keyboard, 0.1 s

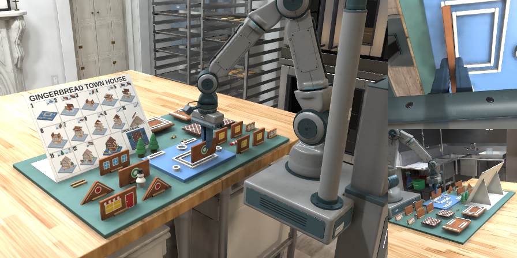R 46 551 1237, 0 100 0, -72 0 70, 8. Base. Camera 1547, 0 37 93, 100 0 0

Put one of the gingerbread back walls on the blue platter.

> d1 f2
